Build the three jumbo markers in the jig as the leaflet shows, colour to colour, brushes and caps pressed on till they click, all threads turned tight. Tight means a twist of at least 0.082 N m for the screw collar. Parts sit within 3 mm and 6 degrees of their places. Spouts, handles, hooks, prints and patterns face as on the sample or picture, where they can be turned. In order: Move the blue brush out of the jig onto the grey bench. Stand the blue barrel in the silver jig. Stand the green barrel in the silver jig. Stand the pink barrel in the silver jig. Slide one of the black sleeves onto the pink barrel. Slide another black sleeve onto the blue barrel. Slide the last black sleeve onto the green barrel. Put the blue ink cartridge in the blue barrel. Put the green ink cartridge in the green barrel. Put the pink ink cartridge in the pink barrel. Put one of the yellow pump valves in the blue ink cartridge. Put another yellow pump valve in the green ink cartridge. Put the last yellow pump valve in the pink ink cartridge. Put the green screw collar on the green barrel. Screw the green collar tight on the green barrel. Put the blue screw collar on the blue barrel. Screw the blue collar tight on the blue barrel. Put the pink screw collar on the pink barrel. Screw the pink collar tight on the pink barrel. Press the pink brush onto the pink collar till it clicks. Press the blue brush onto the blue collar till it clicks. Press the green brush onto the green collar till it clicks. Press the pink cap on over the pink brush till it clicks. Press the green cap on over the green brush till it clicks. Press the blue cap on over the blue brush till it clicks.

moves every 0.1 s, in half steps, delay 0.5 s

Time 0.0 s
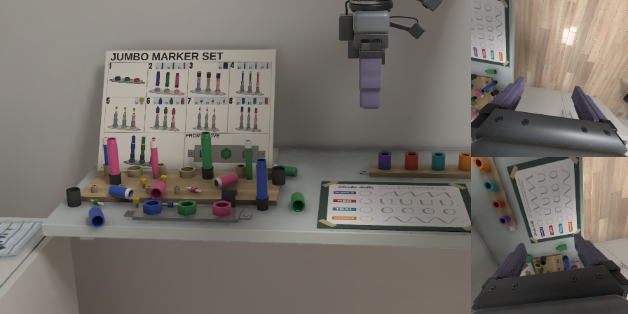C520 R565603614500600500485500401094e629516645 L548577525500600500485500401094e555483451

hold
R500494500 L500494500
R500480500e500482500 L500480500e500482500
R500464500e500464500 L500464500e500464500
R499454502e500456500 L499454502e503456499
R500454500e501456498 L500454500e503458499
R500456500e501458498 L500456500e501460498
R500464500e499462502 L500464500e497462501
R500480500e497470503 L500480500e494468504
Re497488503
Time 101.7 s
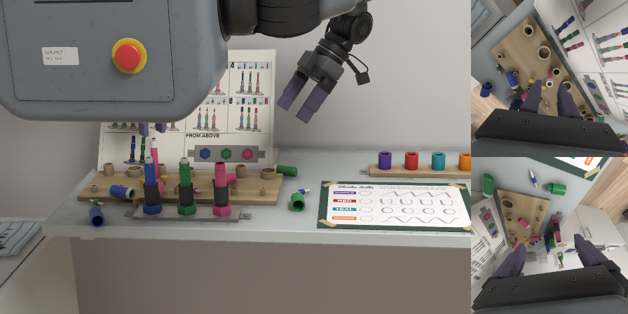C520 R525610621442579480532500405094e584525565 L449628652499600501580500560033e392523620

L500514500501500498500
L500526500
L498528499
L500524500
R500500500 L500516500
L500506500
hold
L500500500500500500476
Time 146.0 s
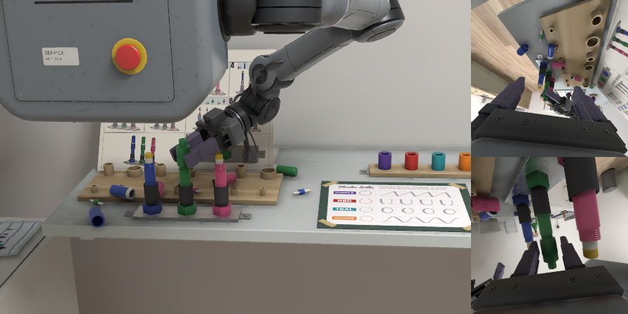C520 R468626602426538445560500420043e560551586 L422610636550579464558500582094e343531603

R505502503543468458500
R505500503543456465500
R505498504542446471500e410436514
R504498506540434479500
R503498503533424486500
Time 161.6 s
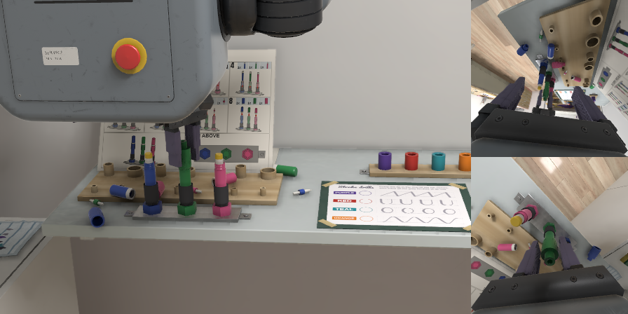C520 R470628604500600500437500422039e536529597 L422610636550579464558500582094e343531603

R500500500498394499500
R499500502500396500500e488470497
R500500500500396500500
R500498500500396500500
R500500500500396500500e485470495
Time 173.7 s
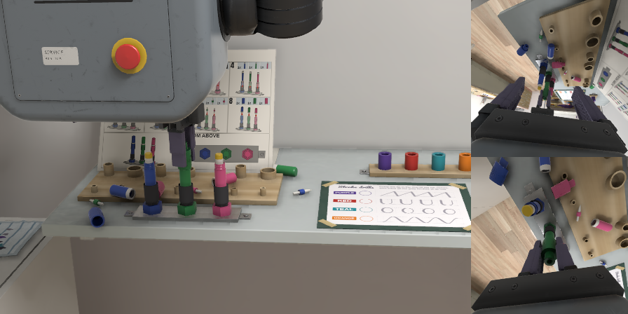C520 R470629604500600500549500587027e528513596 L422610636550579464558500582094e343531603

R501502498500606500500
R501502498500608500500
R501502498498606499500e508524502
R500502500498606499500
R501502498498606499500
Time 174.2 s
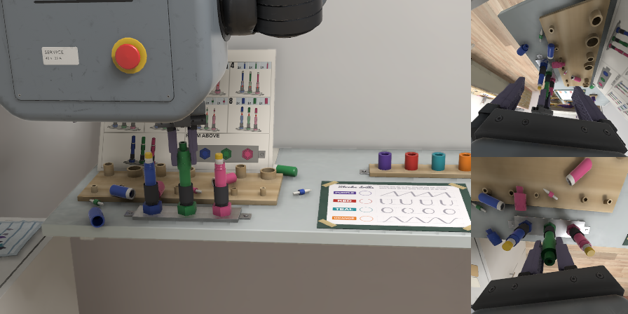C520 R470629604500600501600500502027e532521597 L422610636550579464558500582094e343531603

R501502498500606500500e509524500
R501502498500606500500e500500500
R501502498500606500500e497492501
R501502498500606500500e502500501
R500502500498602499500e497498501
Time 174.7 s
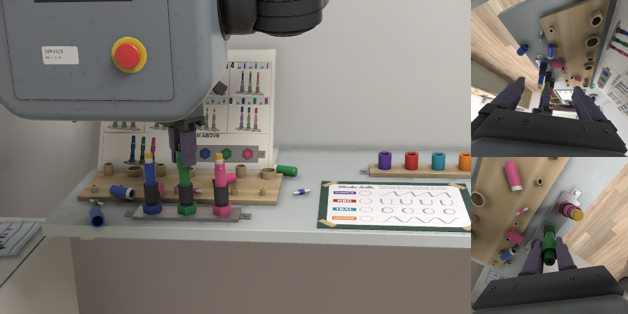C520 R470629604500600501553500415027e535528597 L422610636550579464558500582094e343531603

R500500500498582499500
R501500498500558500500e500502500
R501502498500532500500
hold
hold
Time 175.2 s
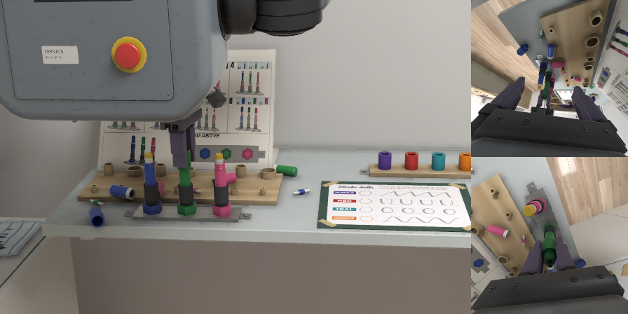C520 R470629604500600501455501410027e537531597 L422610636550579464558500582094e343531603

hold
R500500500498498499511
hold
hold
R501500498500500500500
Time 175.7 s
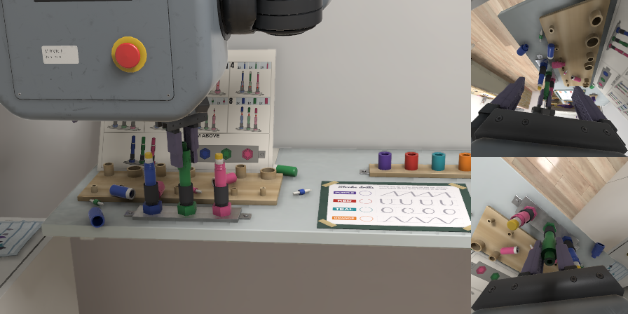C520 R470629604500600501426501433027e537531597 L422610636550579464558500582094e343531603

hold
hold
hold
hold
R499500502500474500500
R498500504498446499500
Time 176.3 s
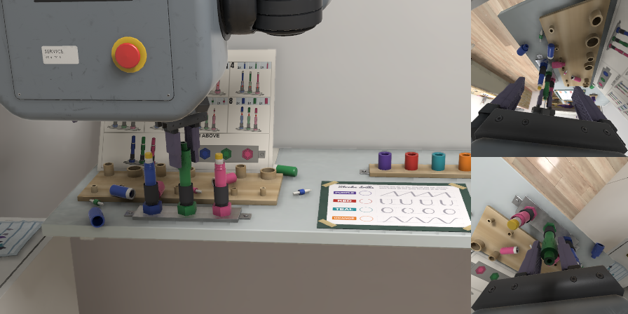C520 R470629604500600500426500432034e537531597 L422610636550579464558500582094e343531603

R498500504498422499500
R499500502499408502500e494476499
R500500500499402502500
R500500500500398500500
R500500500500400500500e483470499
R500500500500400500500
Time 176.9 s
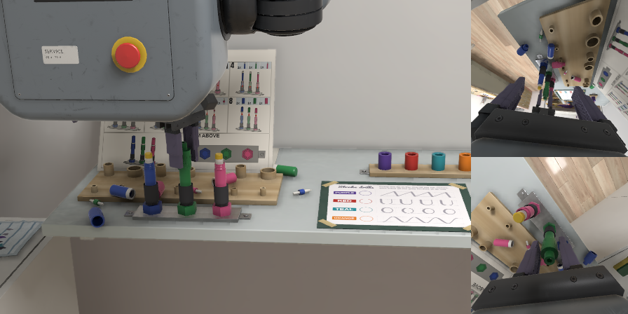C520 R470629604501600499448500415038e536530597 L422610636550579464558500582094e343531603

R500498500500400500500
R500500500500400500500
R500500500500398500500e484472497
R500500500500400500500
R500500500500400500500
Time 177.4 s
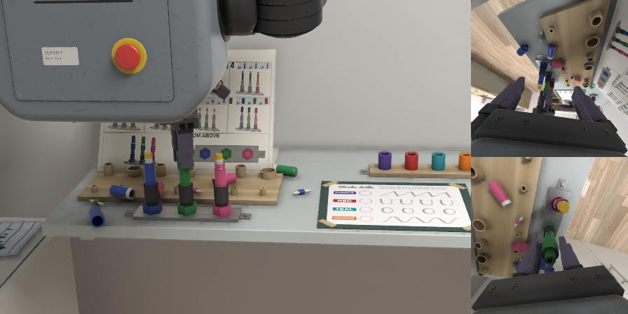C520 R470629604501600499531499405038e533523597 L422610636550579464558500582094e343531603

R500500500499402502500e485472495
R500500500499418502500
R500500500500436500481
R500500500500464500500
hold
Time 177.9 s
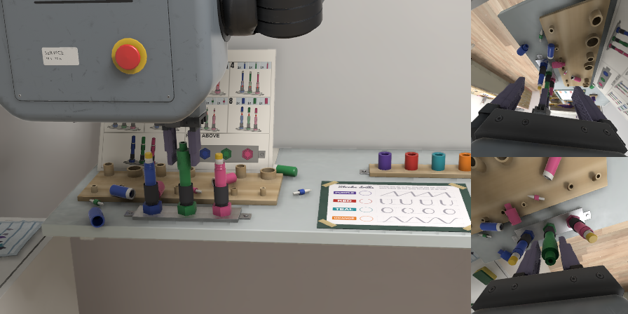C520 R470629605501600500596499472038e528516596 L422610636550579464558500582094e343531603

hold
hold
hold
hold
hold
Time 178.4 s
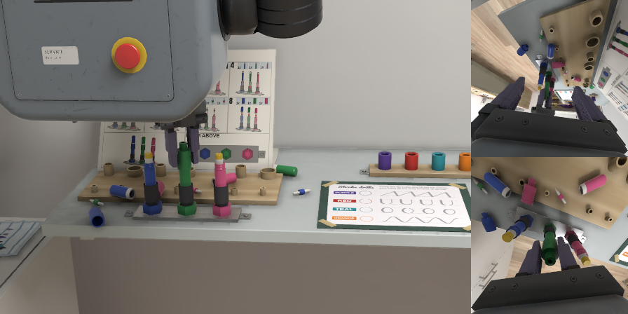C520 R470629605500600500592500539027e525510596 L422610636550579464558500582094e343531603

R500500500500516500500
R500500500500538500500
R500500500500562500500
R500500500500582500500e512520503
R500502500500592500500
R500500500500594500500
R500500500500594500500e512526503
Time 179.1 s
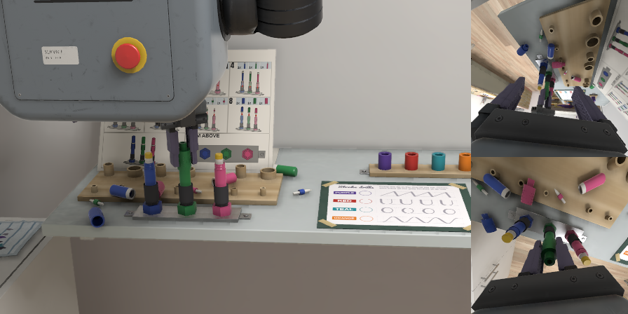C520 R470629605500600500593500537027e526511596 L422610636550579464558500582094e343531603

R500500500500590500500
R500500500500572500500
R500500500500550500500
R500502500500526500490
hold
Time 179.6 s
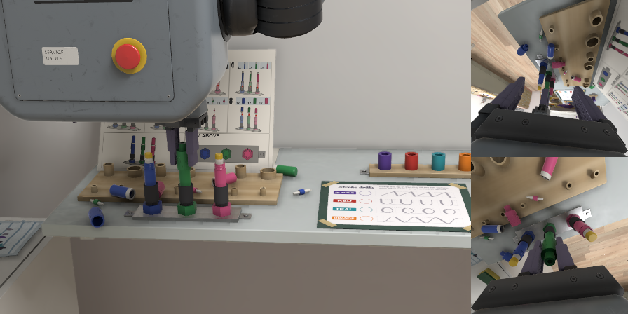C520 R470629605500600500591500459027e530517597 L422610636550579464558500582094e343531603

hold
hold
hold
hold
hold
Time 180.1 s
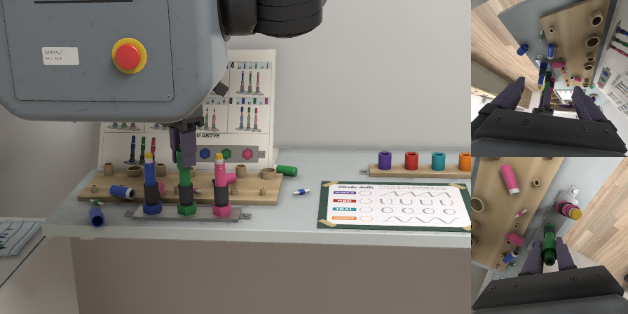C520 R470629604500600500556500417027e532522597 L422610636550579464558500582094e343531603

R500500500500502500511
hold
hold
hold
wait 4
R512494508 L501512487502506501460
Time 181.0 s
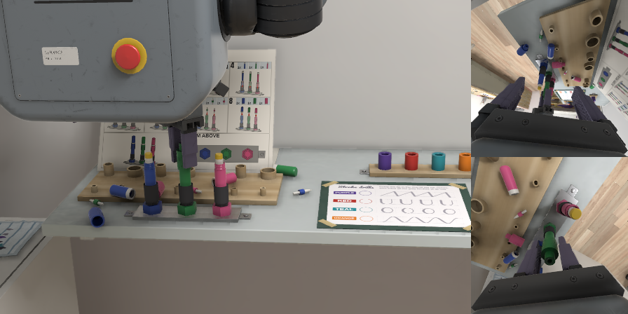C520 R470629604500600500555500416038e532522597 L422610636550579464558500582094e343531603

R527484517 L501528474505514503460
R538460522e538464484 L503546455511522505460
R545440523498502504500e551454475 L503560440514528508500e506504505
R556438521496506514500e584462461 L505568432514532508467
R567446517492508523500 L505568432512534508500
R573454518489510528500 L503568431509534509500
R576460517488512530540 L502566433509536509500
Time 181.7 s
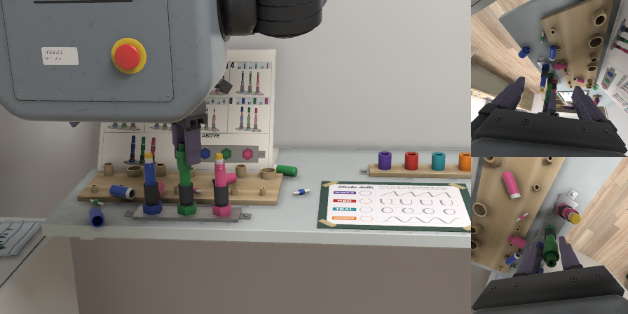C520 R472628606500600500554500416038e535520596 L422612634548580464560500580094e343532603

R578462518487512529540 L502566433507536508500
R579466519487510529540 L503562435506534507500
R581476520486512531540 L503548451504526506500
R581490520484512530540e549522452 L502532468503516503500
R579510519483510527535e532522469 L500514485501508503500
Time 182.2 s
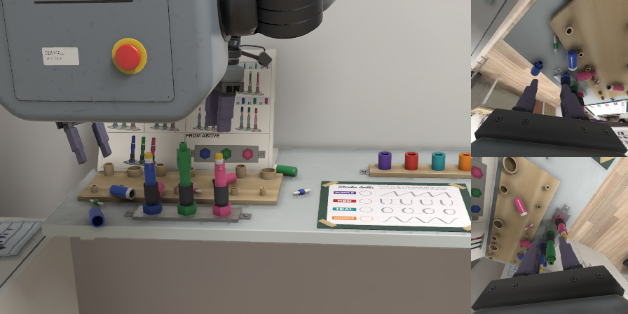C520 R489612612485599495549503413038e560513584 L423631615529588462583497556046e347535606

R573526518486510526500
R556528512489508519500 L499500502500500500500
R534522507492504512500
R515512505
hold
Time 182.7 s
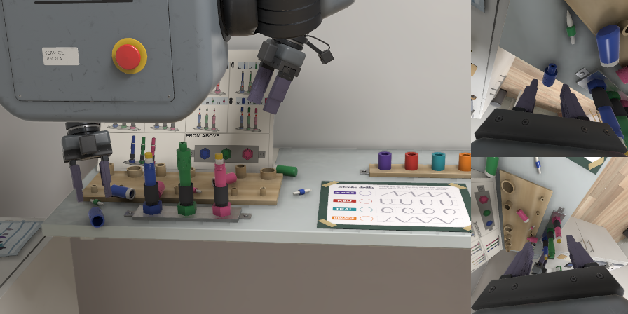C520 R512605617456589486537503407073e581518567 L424646600513591460595500531046e355542611

R500500500500500500500
R500500500
hold
hold
hold
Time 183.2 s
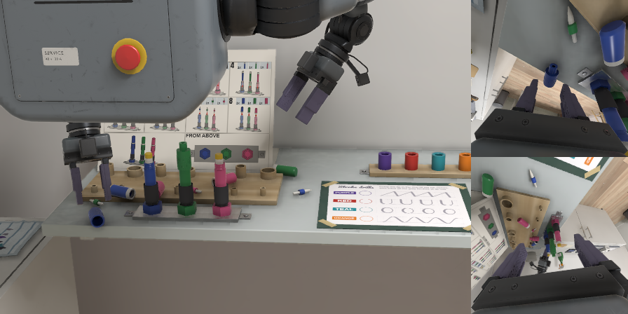C520 R525610620442579481532500405094e584524564 L424647599512591460595500530046e356542611

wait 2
L500510500
L501520498e509506504
L501530498
L500536500
L498532499
L498524499
L500512500
hold
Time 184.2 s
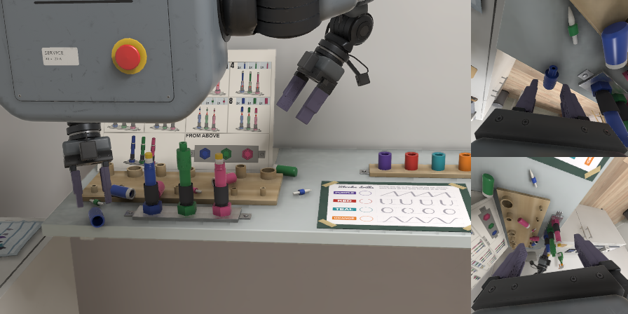C520 R525610620442579481532500405094e584524565 L424648599512591460595500530046e356543611

hold
L500500500501500498475
hold
hold
hold
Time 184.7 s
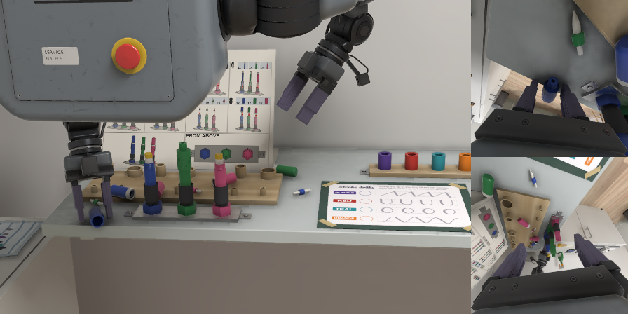C520 R525610620442579481532500405094e584524565 L424656599512591460595500530046e358547612

hold
hold
hold
L499500502500500500492
hold
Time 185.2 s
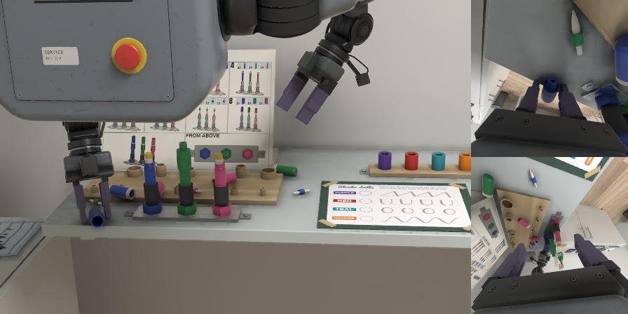C520 R525610620442579481532500405094e584524565 L424656599513591460595499530039e358547611

L500500500
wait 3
L502480501501502498500
L504458502503506495500
L512434503507518481500
L522414506511532467500e458452481
L525406507514538460500e452450476
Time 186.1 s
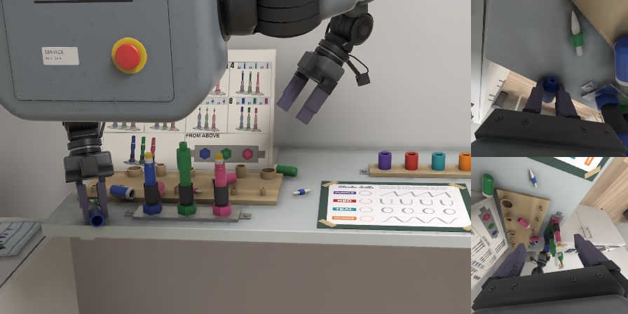C520 R525610620442579481532500405094e584524565 L424656599513591460595499530027e358547611

R500500500 L528408506517540457500e449460468
L527416504519540458500e451468467
L526426505521538459500
L527446508525536461500
L528466506526536462500
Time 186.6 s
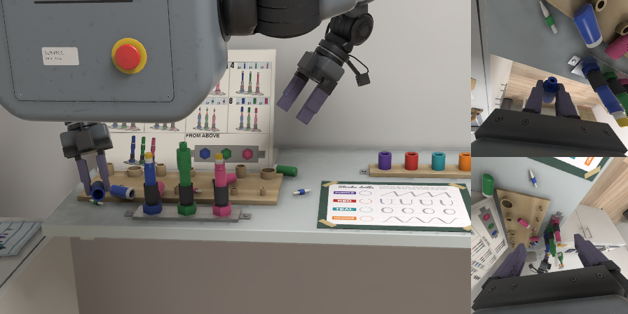C520 R525610620442579481532500405094e584524564 L427639600523590464597480512027e351539609

L528480506529536461500
L525490507531536461500
L526494505533534462500
L526496505535534463500
L525496507536532464500e486512487
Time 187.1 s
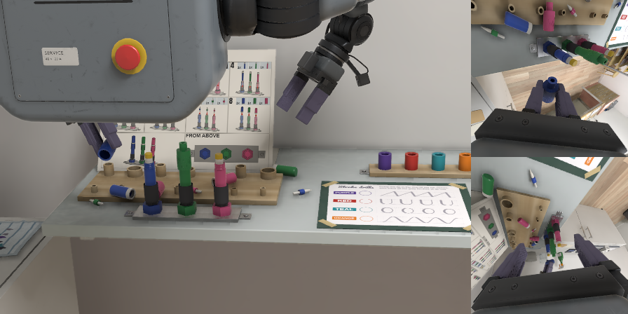C520 R525610620442579481532500405094e584524564 L435620602545584470579447469027e339531600

L525494507538530465500e487510490
L525492507541528464500
L524494505541528464500
L523492506542526466500
L525492507544524467500
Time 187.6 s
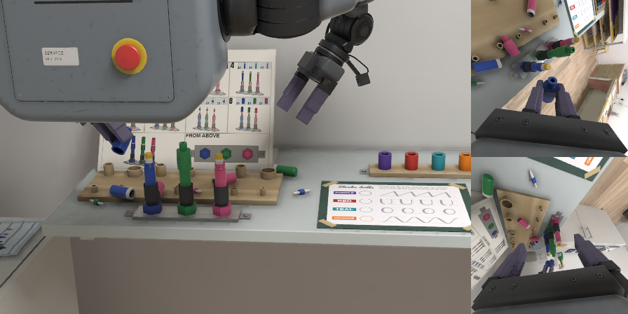C520 R525610620442579481532500405094e584524564 L441617603562574475545440433027e333535594

L525494507546522466500
L522498506545518470500
L515506505534512478500
L510514502519508487500
L504512502509504495500
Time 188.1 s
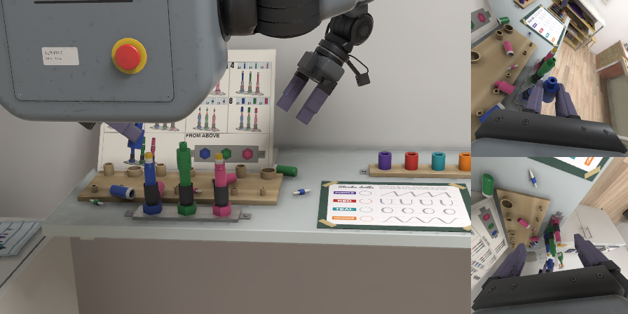C520 R525610620442579481532500405094e584524564 L449615605579558482505464407027e331539591

L500504500503500499500
hold
hold
hold
hold
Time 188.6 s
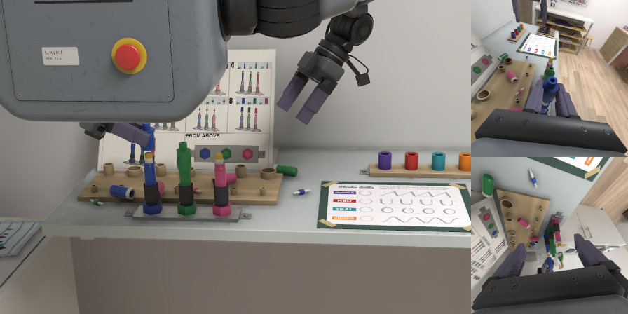C520 R525610620442579481532500405094e584524564 L454616607589544487486499401027e331545591

hold
L500510500499500497500e506498507
L500522500498500495500e509508509
L500528500
L500532500
L500528500
L500520500
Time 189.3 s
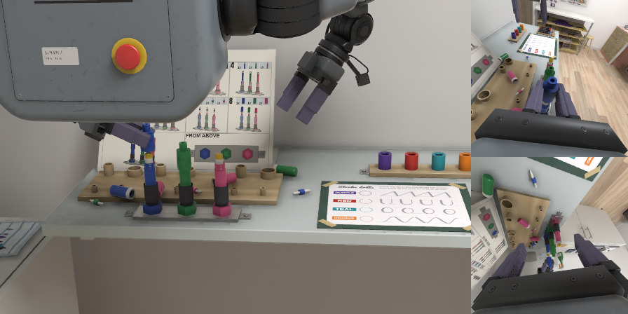C520 R525610620442579481532500405094e584524564 L454616607589543487486500401027e331545591

hold
hold
hold
L500506500499500502515
hold
